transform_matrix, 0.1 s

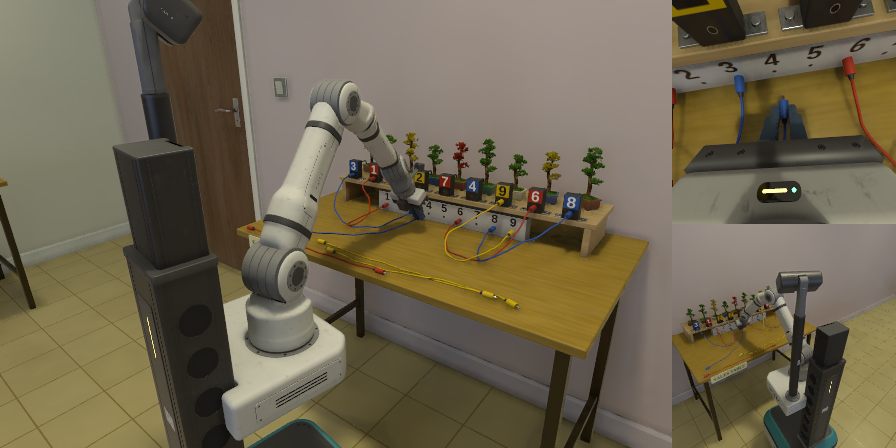R 709 178 41, 57 5 -82, 10 -100 1, 13. Base. Camera -370 -766 568, 57 74 -36, 78 -63 -4
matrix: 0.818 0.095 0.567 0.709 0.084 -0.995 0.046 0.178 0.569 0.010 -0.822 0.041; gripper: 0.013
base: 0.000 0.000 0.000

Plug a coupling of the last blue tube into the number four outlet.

matrix: 0.804 0.173 0.569 0.724 0.149 -0.985 0.089 0.185 0.575 0.013 -0.818 0.034; gripper: 0.000
